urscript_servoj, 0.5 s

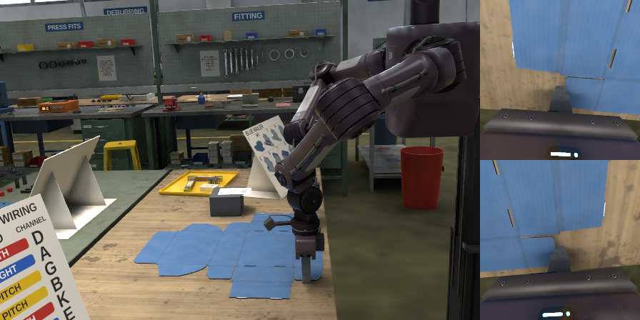R joints 78 46 -119 108 -57 -19 148, 363 -204 23, -1 -2 -100, 0 -100 2, 0. L joints 77 48 -119 107 -55 -20 145, 362 217 13, 0 1 -100, 0 -100 -1, 0. Torso joints 897. Base. Camera 349 1325 575, 14 -96 -23, -99 -14 -5
servoj([1.3569, 0.8088, -2.0733, 1.8805, -0.9877, -0.3367, 2.5807]) # right
rq_move(255) # right
servoj([1.3375, 0.8410, -2.0829, 1.8649, -0.9520, -0.3448, 2.5305]) # left
rq_move(255) # left
set_torso([0.897])
set_base([0.000, 0.000, 0.0000])

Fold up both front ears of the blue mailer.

servoj([1.4157, 0.7554, -1.9863, 1.9762, -1.1272, -0.3023, 2.7424]) # right
servoj([1.3373, 0.8421, -2.0802, 1.8671, -0.9447, -0.3390, 2.5267]) # left
set_base([0.000, 0.000, -0.0001])
